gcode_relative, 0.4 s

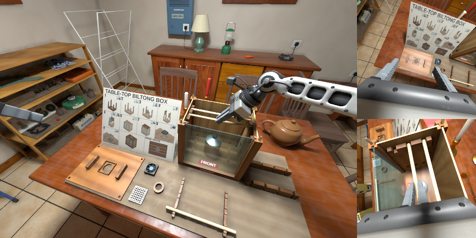R 541 -140 256, 15 53 -83, 96 -27 0, 9. L 361 398 405, 56 -10 -82, -18 -98 0, 90. Base. Camera 125 4 609, 76 4 -65, 5 -100 0

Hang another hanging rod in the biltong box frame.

T1 G91 G1 X0.4 Y-0.1 Z-1.7 A0.0 B0.0 C0.0 S25.6
